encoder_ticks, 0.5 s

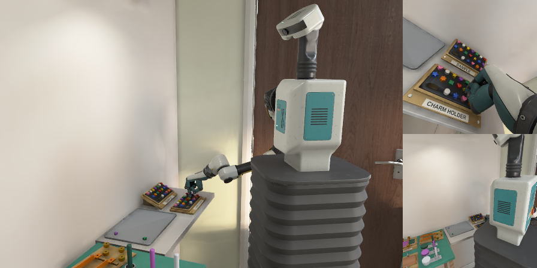R joints -27 32 107 -10 -40 61, 351 -410 861, 23 -1 -97, 86 -47 21, 0, tips 21 44 80, 18 46 124, 6 44 75, -10 40 66, -22 39 59. Torso joints 453. Base. Camera 451 1013 1445, -11 -98 -19, -99 11 0
1738,2408,3265,1932,1596,2740,0,21,44,80,18,46,124,6,44,75,-10,40,66,-22,39,59,453,0,0,2048

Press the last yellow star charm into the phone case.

1709,2419,3311,1928,1562,2756,0,21,44,80,17,50,125,6,44,75,-10,40,67,-22,39,59,453,0,0,2048
